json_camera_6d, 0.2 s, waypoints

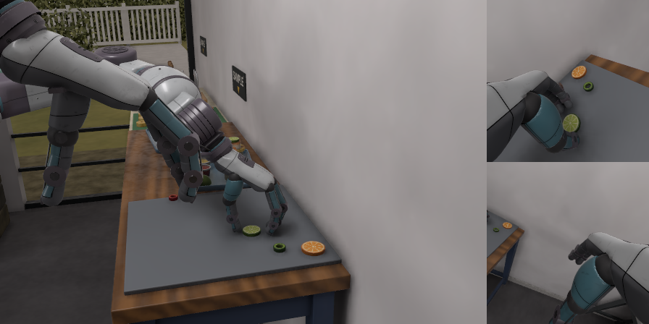R -133 25 502, 5 94 33, 99 -8 7, 119, tips 21 -14 152, 30 130 154, 6 130 155. L 22 136 1022, 3 94 33, -100 0 8, 52, tips 21 -22 153, 34 -94 155, 9 -94 155. Camera 496, -3 -94 -33
{"right": {"position": [-0.133, 0.025, 0.502], "rotation": [-0.092, -0.326, 0.941, 0.995, -0.075, 0.071], "gripper": 0.119, "thumb": [0.021, -0.014, 0.152], "index": [0.030, 0.130, 0.154], "middle": [0.006, 0.130, 0.155]}, "left": {"position": [0.022, 0.136, 1.022], "rotation": [-0.079, 0.332, -0.940, -0.997, 0.000, 0.084], "gripper": 0.052, "thumb": [0.021, -0.022, 0.153], "index": [0.034, -0.094, 0.155], "middle": [0.009, -0.094, 0.155]}}

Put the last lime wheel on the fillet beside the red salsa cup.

{"right": {"position": [-0.133, 0.025, 0.502], "rotation": [-0.092, -0.326, 0.941, 0.995, -0.075, 0.071], "gripper": 0.119, "thumb": [0.021, -0.014, 0.152], "index": [0.030, 0.130, 0.154], "middle": [0.006, 0.130, 0.155]}, "left": {"position": [0.022, 0.137, 1.022], "rotation": [-0.079, 0.332, -0.940, -0.996, 0.000, 0.084], "gripper": 0.052, "thumb": [0.022, -0.022, 0.153], "index": [0.034, -0.094, 0.155], "middle": [0.009, -0.094, 0.155]}}
